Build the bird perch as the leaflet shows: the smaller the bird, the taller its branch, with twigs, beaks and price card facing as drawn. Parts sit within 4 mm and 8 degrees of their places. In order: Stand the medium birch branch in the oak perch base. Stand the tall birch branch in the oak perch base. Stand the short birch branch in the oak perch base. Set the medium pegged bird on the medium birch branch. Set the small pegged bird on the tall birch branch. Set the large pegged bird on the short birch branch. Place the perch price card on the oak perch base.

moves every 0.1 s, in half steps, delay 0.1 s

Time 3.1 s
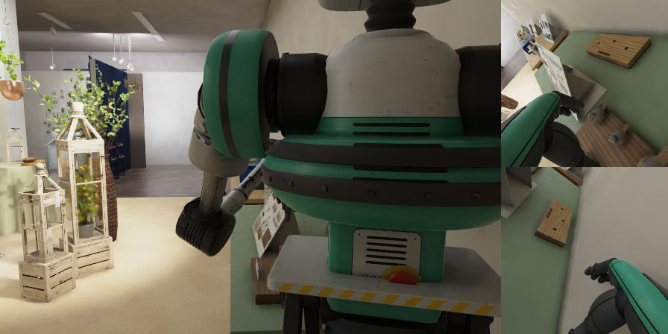C507 R621549489500600501526499597096t515488623i521606624m504606625r487607622l472604602e628548395 L528562523500600500474501403096t515512623i521394624m504394625r487393622l472396602e475547436

hold
E508502
E529508
E560517
E595527
E625535
E647541
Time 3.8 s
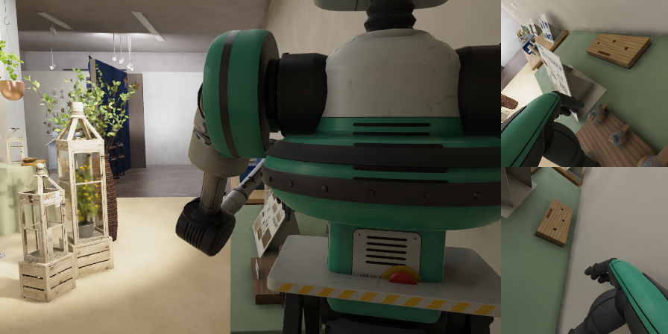C507 R621549489500600501526499597096t515488623i521606624m504606625r487607622l472604602e628548395 L528562523500600500474501403096t515512623i521394624m504394625r487393622l472396602e475547436

E658544
E658544
E647541
E625535
E594526
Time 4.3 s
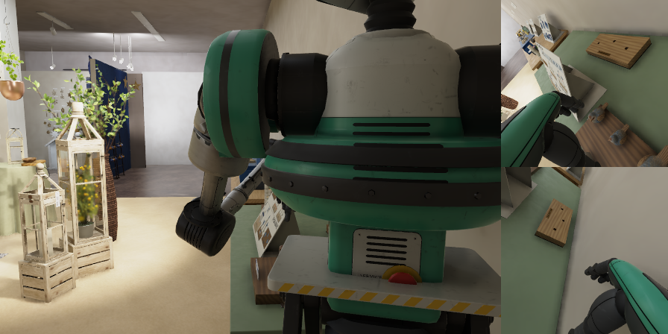C507 R621549489500600501526499597096t515488623i521606624m504606625r487607622l472604602e628548395 L528562523500600500474501403096t515512623i521394624m504394625r487393622l472396602e475547436

E558516
hold
hold
hold
hold
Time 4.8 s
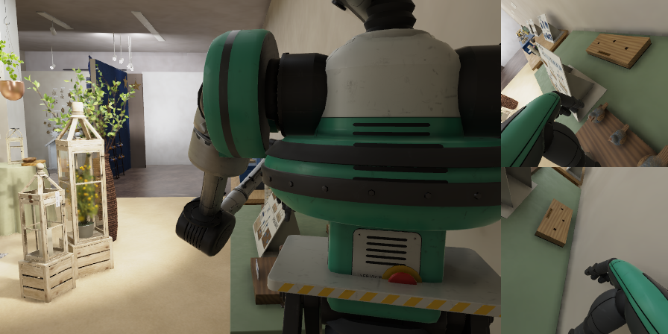C507 R621549489500600501526499597096t515488623i521606624m504606625r487607622l472604602e628548395 L528562523500600500474501403096t515512623i521394624m504394625r487393622l472396602e475547436

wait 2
E498500
E485497
E459491
E426483
E393476
E366470
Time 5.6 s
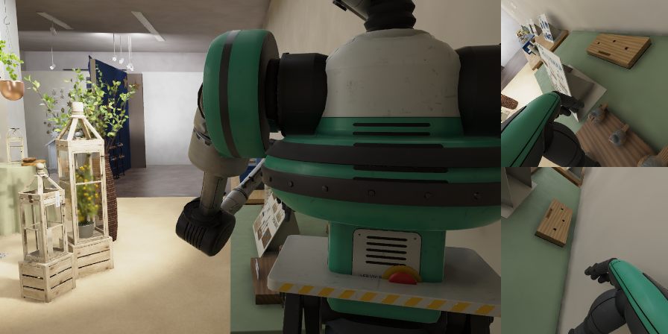C507 R621549489500600501526499597096t515488623i521606624m504606625r487607622l472604602e628548395 L528562523500600500474501403096t515512623i521394624m504394625r487393622l472396602e475547436

E348466
E340464
E344465
E358469
E384474
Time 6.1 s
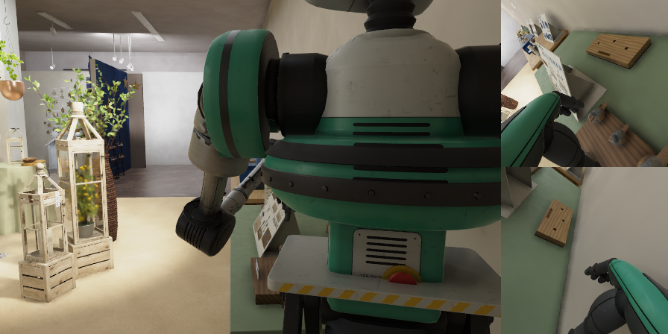C507 R621549489500600501526499597096t515488623i521606624m504606625r487607622l472604602e628548395 L528562523500600500474501403096t515512623i521394624m504394625r487393622l472396602e475547436

E417482
hold
hold
hold
hold
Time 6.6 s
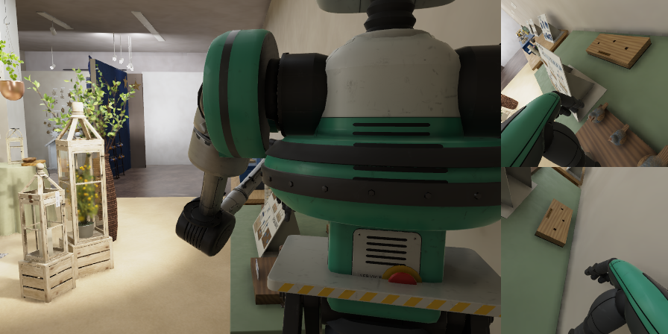C507 R621549489500600501526499597096t515488623i521606624m504606625r487607622l472604602e628548395 L528562523500600500474501403096t515512623i521394624m504394625r487393622l472396602e475547436

hold
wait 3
B499503499
B498508498
B496513496
B494518495
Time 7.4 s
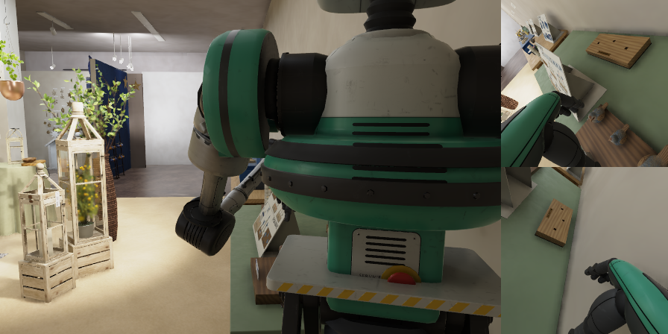C507 R621549489499600501526499597096t515488623i521606624m504606625r487607622l472604602e625548395 L528562523500600500474500403096t515512623i521394624m504394625r487393622l472396602e472547436

B493523493
B492527492
B490531490
B489535490
B488539488
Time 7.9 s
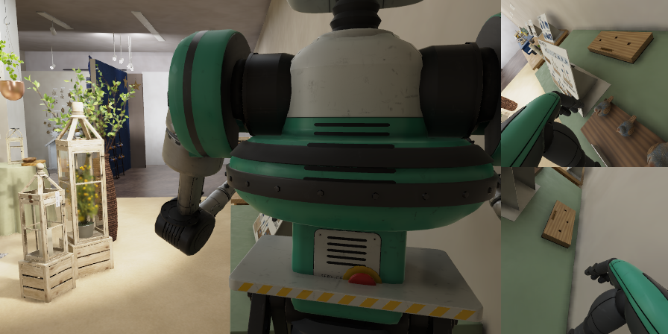C507 R609549486499600501529499596096t515488623i521606624m504606625r487607622l472604602e611548392 L517562523500600500471500404096t515512623i521394624m504394625r487393622l472396602e459547437

B487542488
B486546486
B486549486
L498500501 B485551485
B484553484
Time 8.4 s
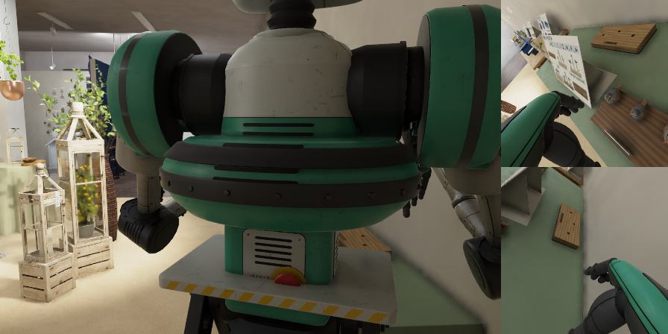C507 R590549482500600501533499594096t515488623i521606624m504606625r487607622l472604602e587548388 L500562523500600500467501406096t515512623i521394624m504394625r487393622l472396602e438547441

B483554484
B483555484
B483555484
B484556483
B484556483
